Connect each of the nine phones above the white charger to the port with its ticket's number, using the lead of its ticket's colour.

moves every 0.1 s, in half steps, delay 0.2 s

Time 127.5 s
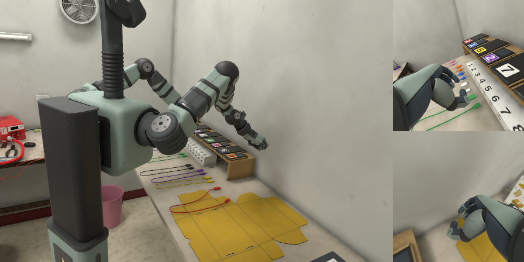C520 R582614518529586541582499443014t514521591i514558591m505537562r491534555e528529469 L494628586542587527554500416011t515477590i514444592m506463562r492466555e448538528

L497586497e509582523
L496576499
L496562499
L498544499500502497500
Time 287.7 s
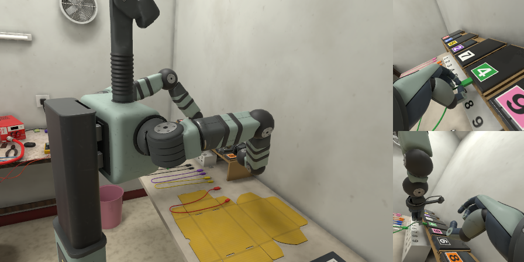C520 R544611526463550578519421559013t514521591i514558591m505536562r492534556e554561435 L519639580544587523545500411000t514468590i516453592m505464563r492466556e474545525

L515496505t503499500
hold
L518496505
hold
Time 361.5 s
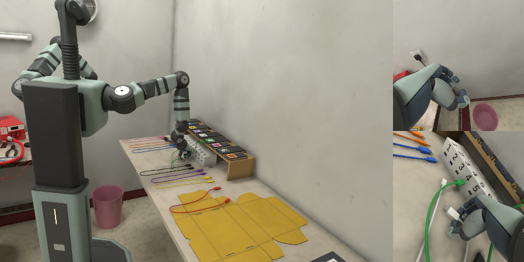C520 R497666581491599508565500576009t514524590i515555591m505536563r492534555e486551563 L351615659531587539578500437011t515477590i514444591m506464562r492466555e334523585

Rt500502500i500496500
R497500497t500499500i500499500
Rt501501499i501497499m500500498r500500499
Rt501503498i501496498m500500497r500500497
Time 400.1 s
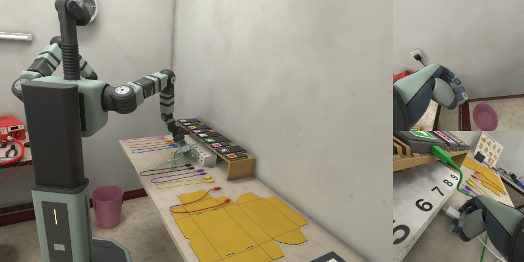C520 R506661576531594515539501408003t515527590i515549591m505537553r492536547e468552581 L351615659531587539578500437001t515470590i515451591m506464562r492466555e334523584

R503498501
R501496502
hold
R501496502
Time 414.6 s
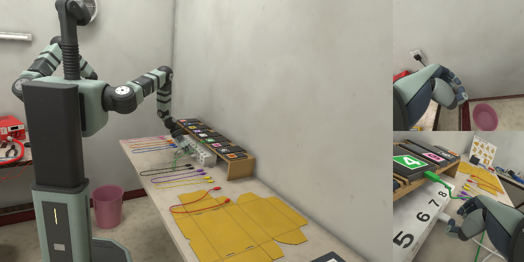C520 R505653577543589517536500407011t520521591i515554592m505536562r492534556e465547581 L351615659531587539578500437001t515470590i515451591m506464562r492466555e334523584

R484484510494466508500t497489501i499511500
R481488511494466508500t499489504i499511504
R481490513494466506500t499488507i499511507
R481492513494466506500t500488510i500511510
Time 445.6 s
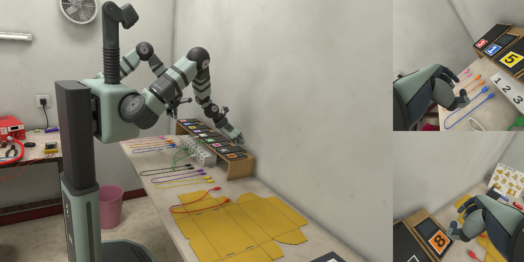C520 R560615531538587533565500424014t514521590i515558592m505537562r492534555e505521503 L478617615514599508550500414011t515477590i514444591m506464562r492466555e440522577

hold
L495514502
L496534503
L496554505500498500500
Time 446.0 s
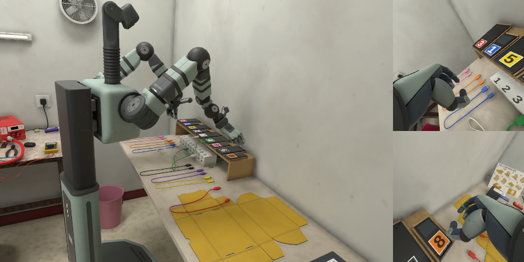C520 R561615530538587533565500424014t514521590i515558592m505537562r492534555e505521503 L478617615514599509550500414011t515477590i514444591m506464562r492466555e440522577

L495570506
L495584506500496500500
L496594505e535576530
L496594505499498497500e529582536
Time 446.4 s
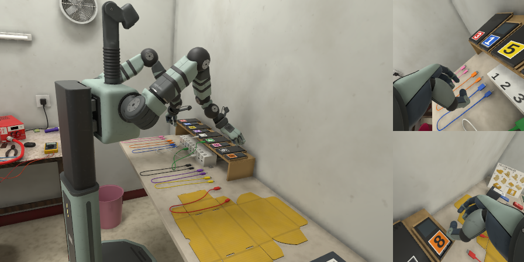C520 R561615530538587533565500424014t514521590i515558592m505537562r492534555e505521503 L477631616514599509551500414011t515477590i514444591m506464562r492466555e445529580

L496588503499496497500e526578524
L496574500e523568508
L496560498
L498544499
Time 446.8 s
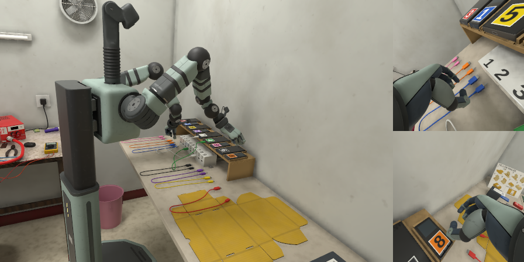C520 R561615531538587533565500424014t514521590i515558592m505537562r492534555e505521503 L477651617514599508554500416011t515477590i514444591m506464562r492466555e451545586

L498532499
L498516499
L498504499
hold
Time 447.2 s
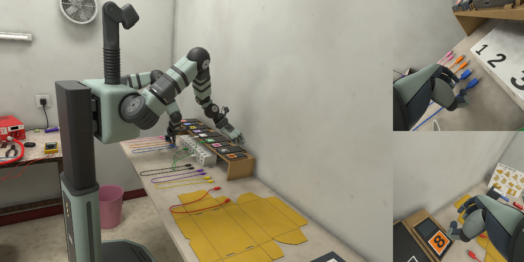C520 R561615530538587533565500424014t514521590i515558592m505537562r492534555e505521503 L477660617514599509554500416011t515477590i514444591m506464562r492466555e454555586

hold
L503500504
L509504509500502500500
L515510511500504500500
L515516511500504500500e501524507
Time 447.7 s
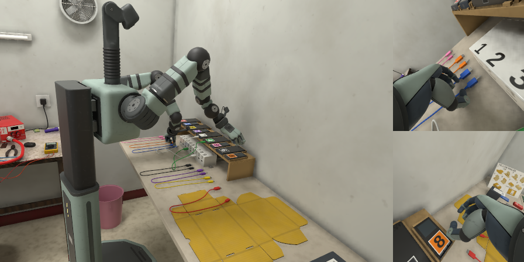C520 R561615530538587533565500424014t514521590i515558592m505537562r492534555e505521503 L478660618514599509554500416011t515477590i514444591m506464562r492466555e454556586

L508516506e498526513
L501512503e499524511
L500508496
L500504491
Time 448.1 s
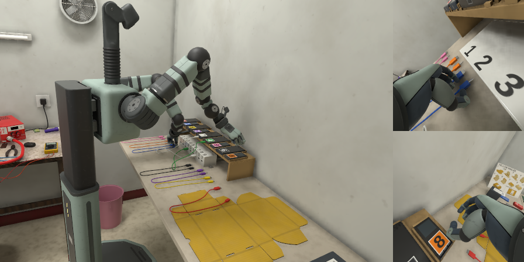C520 R561615530538587533565500424014t514521590i515558592m505537562r492534555e505521503 L481664620514599508552500414011t515477590i514444591m506464562r492466555e455560587

L502504490
L502506490
L502508492
L501508494i500501501
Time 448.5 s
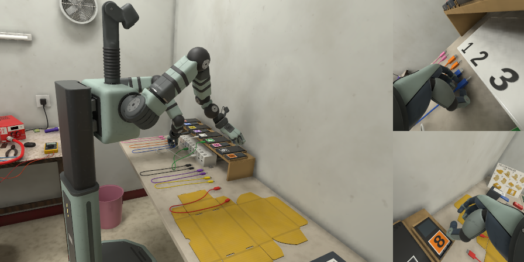C520 R561615530538587533565500424014t514521590i515558592m505537562r492534555e505521503 L481665619514599509552500414011t515477590i514443591m506464562r492466555e455562587

L499508497t500498500i500501501
L498506499t500495500i500503501
Li501505500
hold
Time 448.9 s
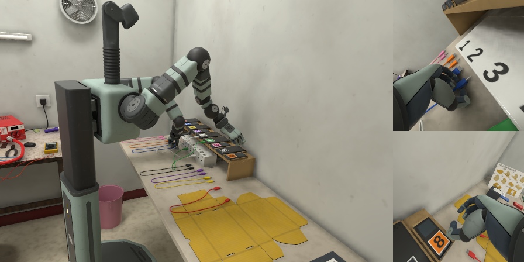C520 R561615530538587533565500424014t514521590i515558592m505537562r492534555e505521503 L482665617514599509552501414010t515477590i515445591m506464562r492466555e456563586

Li501505500
Lt500499500i500505500
Lt500503500i499500500
Lt500500499i500501499
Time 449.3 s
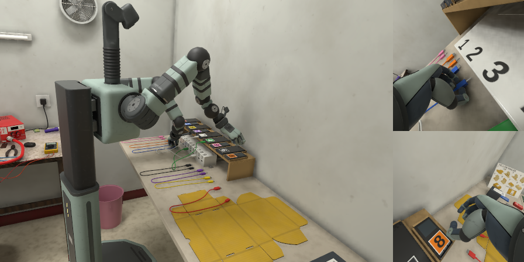C520 R561615530538587533565500424014t514521590i515558592m505537562r492534555e505521503 L482666617514599508552500414003t515473590i515449592m506464562r492466555e456563586

Lt500497498i501503498m500500497r500500497
hold
Lt500496499i501505498
Lm500500497r500500498
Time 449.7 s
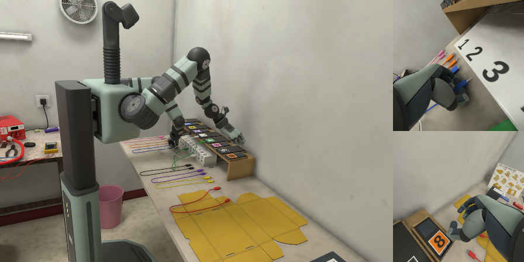C520 R561615530538587533565500424014t514521590i515558592m505537562r492534555e505521503 L482666617514599508552500414003t515473589i516451591m506464560r492466554e455563586

Lr500500498
L497500501t500496499m500500497r500500498
Lm500500497r500500498
Lr500500498
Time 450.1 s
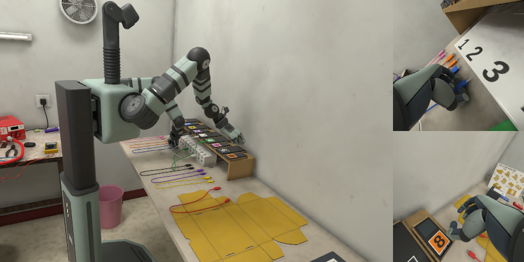C520 R561615530538587533565500424014t514521590i515558592m505537562r492534555e505521503 L482666617514599508552500414002t515473590i516452591m506464557r492466551e455563586

hold
Lm500499498r500499498
hold
R496498500 L498498499
R481498502496506503500 L498482499
R467498504495514506500 L496464500500502500500r500499499
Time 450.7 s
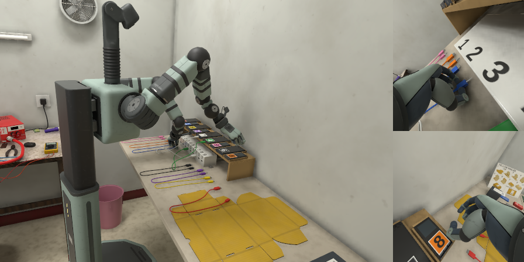C520 R561615530538587533565500424014t514521590i515558592m505537562r492534555e505521503 L482666617514599508552500414003t515473590i516452591m506463553r492465548e456563586

R451498505493520510500 L482452505500508500500
R439498507492526512500 L467452509500514500500
R432500508491528514500 L456462512500524500500
R432500508491528514500 L453474515500532500500
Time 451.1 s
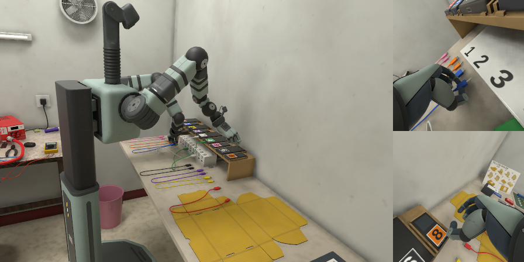C520 R555615531536589526558500419014t514521590i515558592m505537562r492534555e502520507 L481660618514599508549500413003t515473590i516452591m506463553r492464547e454557588

R432500508490528515500 L450484516500536500500
R432502508492530516500 L449488514500536500500
R435502507494530517500 L447488513500536500500
R436502505496528518500e478502523 L447490513500538500500
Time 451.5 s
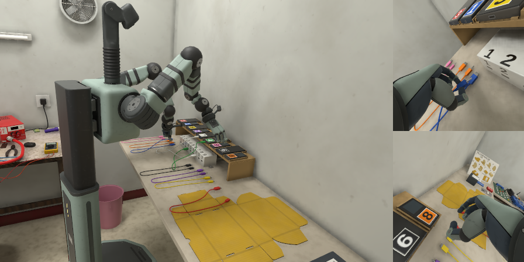C520 R542615532532594515542500409014t514521590i515558592m505537562r492534555e497521514 L473654620515599505532500405003t515473590i516452591m506463553r492464547e448546593

R436502505497528516500 L449490514498538499500
R437500506498528514500 L449490514498536499500t501495498
R445500503498524514500 L449492514501536498500
R460500501498518513500 L449492514501536498500
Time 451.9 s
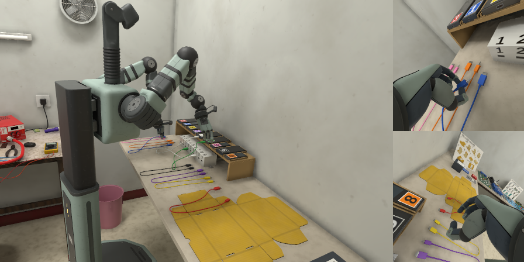C520 R525616533520598504518500402014t514521590i515558592m505537562r492534555e493522518 L460651624516599500500500400003t515473590i516452591m506463553r492464547e439539601

R478502500501510507500 L449490514500538500500
L449490514500538500500
L449490514500538500500
R497498496 L449490514500538500500
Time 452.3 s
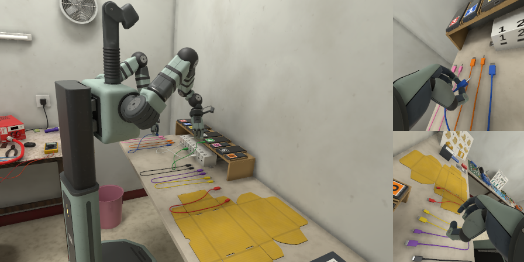C520 R516617534512599501504500400014t514521590i515558592m505537562r492534555e494522519 L449650627516599495473500404003t515472590i516452591m506463553r492464547e423535612

L452490513500538500500
L455490512500538500500
R502500496 L457492511500536500500
L463492509503532499500
